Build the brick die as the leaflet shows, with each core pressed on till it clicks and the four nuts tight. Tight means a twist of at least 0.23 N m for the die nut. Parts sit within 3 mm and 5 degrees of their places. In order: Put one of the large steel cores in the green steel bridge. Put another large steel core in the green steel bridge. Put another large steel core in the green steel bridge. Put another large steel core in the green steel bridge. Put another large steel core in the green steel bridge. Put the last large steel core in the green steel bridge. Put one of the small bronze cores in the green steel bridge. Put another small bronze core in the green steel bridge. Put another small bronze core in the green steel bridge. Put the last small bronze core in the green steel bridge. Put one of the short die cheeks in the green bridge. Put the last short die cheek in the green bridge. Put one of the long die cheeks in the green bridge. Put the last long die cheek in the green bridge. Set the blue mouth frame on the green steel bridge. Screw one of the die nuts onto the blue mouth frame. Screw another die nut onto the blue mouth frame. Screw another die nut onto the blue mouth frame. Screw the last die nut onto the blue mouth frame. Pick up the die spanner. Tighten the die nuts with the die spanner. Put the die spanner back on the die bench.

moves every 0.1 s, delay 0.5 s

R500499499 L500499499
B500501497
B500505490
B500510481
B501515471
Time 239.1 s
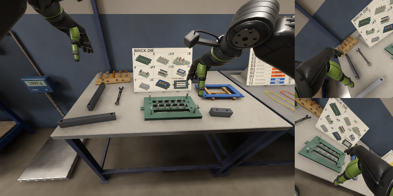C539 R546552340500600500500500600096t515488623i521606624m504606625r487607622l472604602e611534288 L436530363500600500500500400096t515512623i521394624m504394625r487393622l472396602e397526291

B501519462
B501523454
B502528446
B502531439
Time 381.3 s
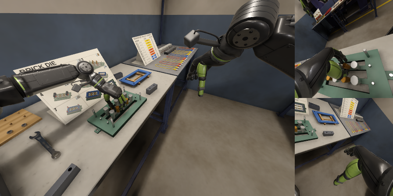C539 R546552340500600500500500600096t515488623i521606624m504606625r487607622l472604602e611534288 L461593350506600497401506508029t515475624i524431626m506431625r490459559l478460554e395540294

L500497499r500500502l500500502
L500494499
L500488499r500501501
L500482499r500501501l501500501
L496472497500497500500
L488460493500490501500e490480484
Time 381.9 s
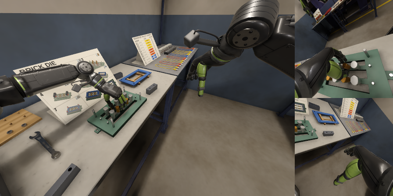C539 R546552340500600499500501600096t515488623i521606624m504606625r487607622l472604602e611534288 L461593350505600497401506508029t515476624i523431626m507431625r490459564l478461558e395540294

L476457487500485501500e480478472
L462464479500483501500e471487463
L451472475500482502500e467496456
L447480474500482502500e469502454
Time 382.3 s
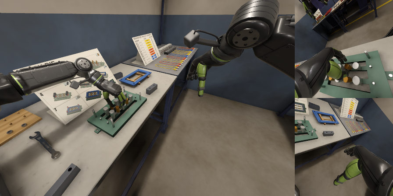C539 R546552340500600499500501600096t515488623i521606624m504606625r487607622l472604602e611534288 L461587350505600497400506508029t515476624i523431626m507431625r490460566l479461559e394537292

L446484473500483502500
L447484473500483502500
L451485475499484502500
L456486478499487502500
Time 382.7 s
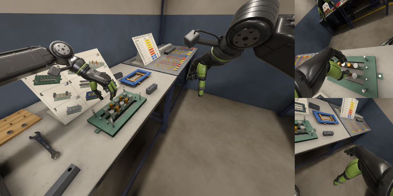C539 R546552340500600500500500600096t515488623i521606624m504606625r487607622l472604602e611534288 L447571343504600499401504485029t515476624i523431626m507431625r490460566l479461560e383531276

L466489482500491502500
L478492488500496501500
L488495493
L495497497
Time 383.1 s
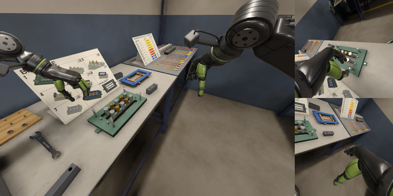C539 R546552340500600500500500600096t515488623i521606624m504606625r487607622l472604602e611534288 L424564332502600500409502459029t515476624i523431626m507431625r490460566l479461560e372537257

hold
hold
hold
hold
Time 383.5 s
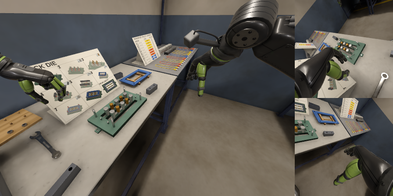C539 R546552340500600500500500600096t515488623i521606624m504606625r487607622l472604602e611534288 L411560326501600500414501449029t515476624i523431626m507431625r490460566l479461560e369541251

hold
L502499499
hold
L502499499
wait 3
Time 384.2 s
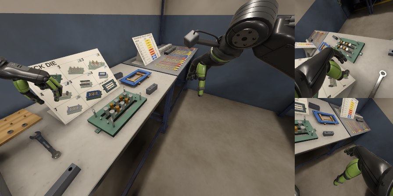C539 R546552340500600500500500600096t515488623i521606624m504606625r487607622l472604602e611534288 L410560325500600500414500450029t515476624i523431626m507431625r490460566l479461560e369541251

B501498504
B504494512
B507488522
B510483531
B513479539
B516475547
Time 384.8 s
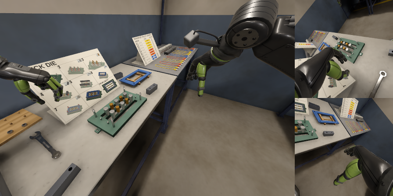C539 R546552340500600500500500600096t515488623i521606624m504606625r487607622l472604602e611534289 L410560325500600500414500450029t515476624i523431626m507431625r490460566l479461560e370541250

B518472554
B520469561
B523465568
B524463571
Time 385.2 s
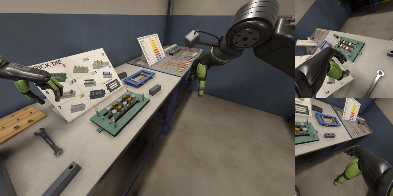C538 R547552340500600500500500600096t515488623i521606624m504606625r487607622l472604602e612534291 L411560325500600500414500450029t515476624i523431626m507431625r490460566l479461560e371541250

B526461576
B527460579
B528459579
B528459580
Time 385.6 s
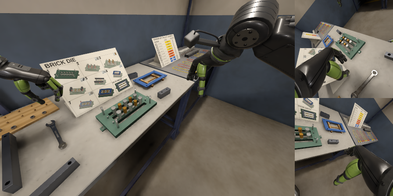C538 R546552340500600500500500600096t515488623i521606624m504606625r487607622l472604602e612534293 L411560325500600500414500450029t515476624i523431626m507431625r490460566l479461560e371541249

B528459581
B527460579
B526461576
B524464571
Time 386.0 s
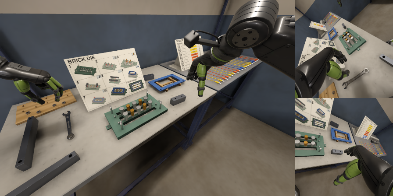C538 R546552340500600500500500600096t515488623i521606624m504606625r487607622l472604602e611534293 L410559325500600500414500450029t515476624i523431626m507431625r490460566l479461560e371541248

B522466566
B521469560
B518472553
B515476546
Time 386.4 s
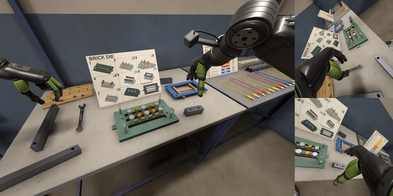C539 R546552340500600499500501600096t515488623i521606624m504606625r487607622l472604602e611534293 L410560325500600500414500450029t515476624i523431626m507431625r490460566l479461560e371541248

B512480538
B510484530
L499499499 B507489521
B503494511
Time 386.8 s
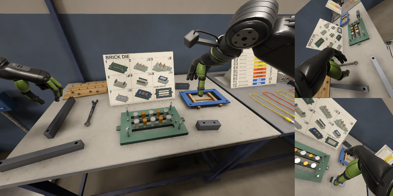C539 R546552340500600499500501600096t515488623i521606624m504606625r487607622l472604602e611534291 L410560325500600500414500450029t515476624i523431626m507431625r490460566l479461560e370541249

hold
hold
hold
hold
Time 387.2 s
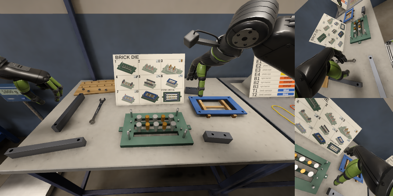C539 R546552340500600499500501600096t515488623i521606624m504606625r487607622l472604602e611534289 L410560325500600500414500450029t515476624i523431626m507431625r490460566l479461560e369541250

hold
hold
hold
hold
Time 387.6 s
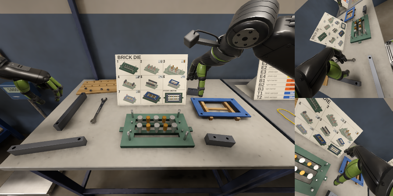C538 R546552340500600500500500600096t515488623i521606624m504606625r487607622l472604602e611534288 L410560325500600500414500450029t515476624i523431626m507431625r490460566l479461560e369541251

hold
Ri501500500r500494501l500499500
Ri502500500m501500500r500467498l502482507
Rm502500500r502439474l505451500
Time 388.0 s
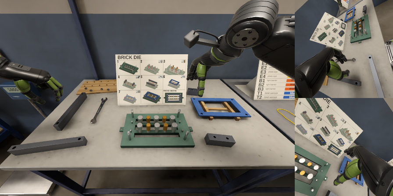C539 R546552340500600500500500600096t515488623i521606624m504606625r487607622l472604602e611534288 L410560326500600500414500450029t515476624i523431626m507431625r490460566l479461560e369541251

Ri502500500m502500500r502445453l507438474
Rr504471452l505457454
Rr502493474l503486462
Rr500499492l501500481
Rr500500495l501501493
R503501503t500510501i500486501m500489500r500501495
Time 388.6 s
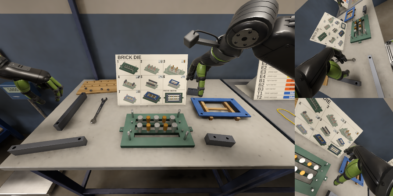C539 R546552340500600499500501600096t515488623i523605624m505606625r486555608l474567608e611534288 L410560325500600500414500450029t515476624i523431626m507431625r490460566l479461560e369541251

R508504511t500512501i500485501m500488500
R516509523500501500500t500514501i500487500m500488500
R524514537500503500500t500512500i500489500m500488500
R529518546500504500500t500513500i500489500m500488500
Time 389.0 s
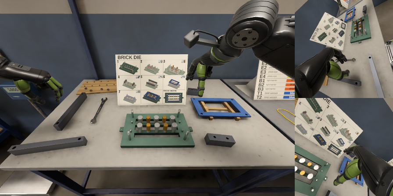C539 R546552340500600500500500600096t515488623i524605624m506606625r490539571l479539562e611534288 L410560326500600500414500450029t515476624i523431626m507431625r490460566l479461560e369541251

R532520550501504500500t500511500i500495500m500488500
R533521552501504500500t500504500i500496500m500495500e495510508
R532520552501504500500t500499500i500499500m501500500e490507512
R532520552501504500500t500506499i499495499m500497499r500500499l500500499e486508515
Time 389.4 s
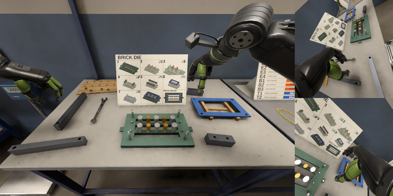C539 R551555348500600499501501600075t515501624i524589625m506593625r490540566l479539560e612537289 L410560326500600500414500450029t515476624i523431626m507431625r490460566l479461560e370541251

R531520552502504500500t500502500i500499500m500498500r499500500l500499500e483508516
R531524550502505500500t500509499i500496499m500495499r500500499l500500499
R529530547501505500500t500499500i500501500m500500501r500500501l500500501
R524538538501504500500m500501500
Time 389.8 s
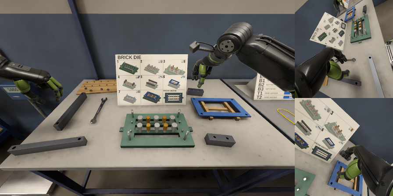C539 R564565371501600499507501600053t515512624i524581626m506581625r490540566l479539560e609542293 L410560325500600500414500450029t515476624i523431626m507431625r490460566l479461560e369541251

R514541523502503499500
R507538511502503499500
R502527503
R501516500
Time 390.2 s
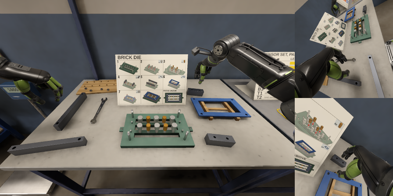C539 R578576393500600499514501599045t515518624i524577625m506578625r490540565l479539559e599546301 L410560325500600500414500450029t515476624i523431626m507431625r490460566l479461560e369541250

R500506499
hold
hold
R501499499
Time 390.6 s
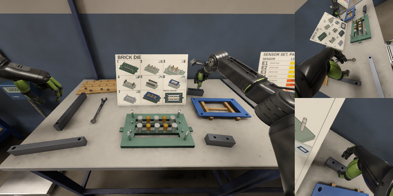C539 R584593402501600499518501598049t515515624i523579625m506580625r490540567l479539560e595553304 L410560325500600500414500450029t515476624i523431626m507431625r490460566l479461560e369541250

hold
hold
R501498498
hold
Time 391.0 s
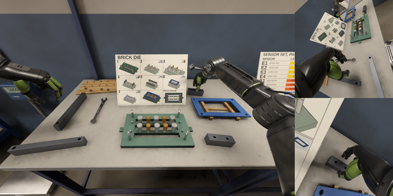C539 R584595402501600500518500598049t515515624i523579625m506580625r490540567l479539560e596555304 L410560325500600500414500450029t515476624i523431626m507431625r490460566l479461560e369541250

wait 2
R502504499
R502510499
R502512498
R501510499
R501507499
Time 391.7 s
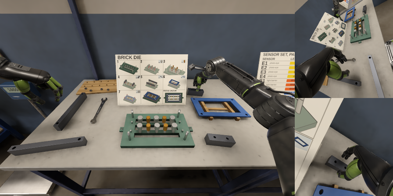C539 R584595402501600500518500598049t515515624i523579625m506580625r490540567l479539560e596554304 L410560325500600500414500450029t515476624i523431626m507431625r490460566l479461560e369541250

R500504499
R501502499
R501500499
Re500496500
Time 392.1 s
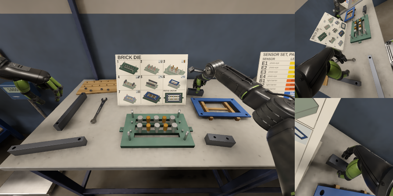C539 R584600402501600500518500598049t515515624i523579625m506580625r490540567l479539560e597557303 L410560325500600500414500450029t515476624i523431626m507431625r490460566l479461560e369541250

hold
hold
Rt500505500i500496500m500495500
hold
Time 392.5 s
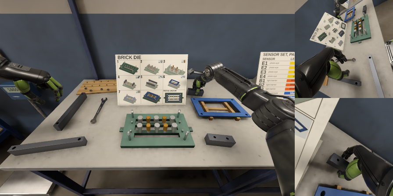C539 R584602402501600500518500598049t515515624i523579625m506580625r490540567l479539560e597558303 L410560325500600500414500450029t515476624i523431626m507431625r490460566l479461560e369541250

Rt500505500i500496500m500495500
Rt500504500i500496500m500495500
Ri500496500m500495500
Rt500503500i500496500m500495500
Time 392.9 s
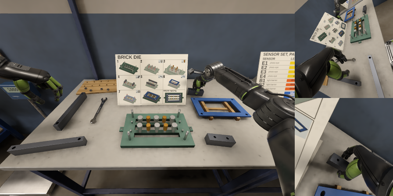C539 R584601402501600500518500598048t515515624i523578625m506579625r490540567l479539560e597556303 L410559325500600500414500450029t515476624i523431626m507431625r490460566l479461560e369541250

Rt500503500i500496500m500495500
Rt500503500i500496500m500495500
Rt500504500i500496500m500501500
Ri500501500m500501500
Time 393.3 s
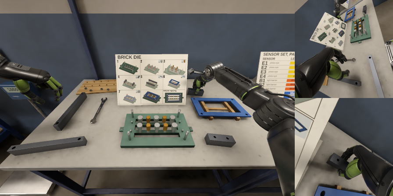C539 R584601402501600500518500598036t515521624i523572625m506572625r490540567l479539560e597556303 L410559325500600500414500450029t515476624i523431626m507431625r490460566l479461560e369541250

Rt500507499i500498500m500495499r500500499l500500499
Rt502521494i499489497m499487496r500500497l500500497
Rt504534486i498481494m499481492l501500497
Rt504537484i498480493m499480491r500500497
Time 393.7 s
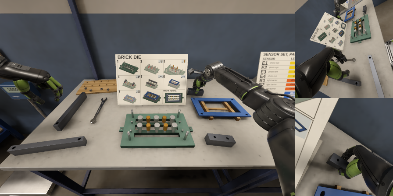C539 R584601402501600500518500598030t515524624i524568625m506569625r490540567l479539560e597556303 L410559325500600500414500450029t515476624i523431626m507431625r490460566l479461560e369541250

Rt504538483i498480493m499479491r500500497l501501497
R500498499r500500497
R500497499i497480493r500500497l500500498
R500495499r500500497l500500498
R500492499
R501486499r500501497l500501498
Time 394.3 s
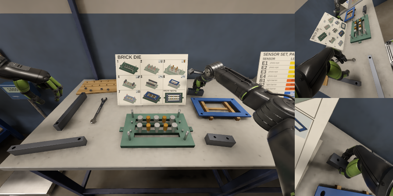C539 R584601402501600500518500598026t515527624i524567625m506567625r490540563l479539557e597556303 L410559325500600500414500450029t515476624i523431626m507431625r490460566l479461560e369541250

R500479499501499501500
R500473498501495501500
R500468498500490500500r499501499l500501499
R500467498500486500500
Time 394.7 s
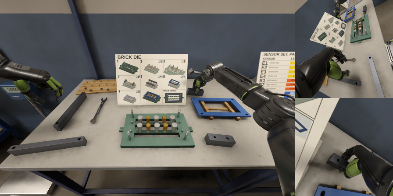C539 R584601402501600499518500598026t515527624i524567625m505567625r490540559l479540554e597556303 L410559325500600500414500450029t515476624i523431626m507431625r490460566l479461560e369541250

R499468498501483500500
R500471496501482500500r500501499
R500472495500483500500
R499472492500484500500
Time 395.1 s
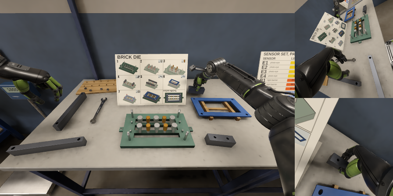C539 R584594401501600500513500599026t515527624i524567625m505567625r490541557l479541552e597553303 L410559325500600500414500450029t515476624i523431626m507431625r490460566l479461560e369541250

R499474489501484500500
R500480485501488500500
R501486482500493500500
R500491483500497500500
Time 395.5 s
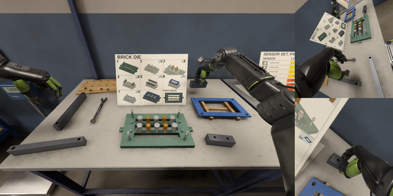C539 R584582401501600500488500599026t515527624i524567625m505567626r490542556l478542551e595548303 L410559325500600500414500450029t515476624i523431626m507431625r490460566l479461560e369541250

R500495486500499500500
Re505497496
R500496497
hold
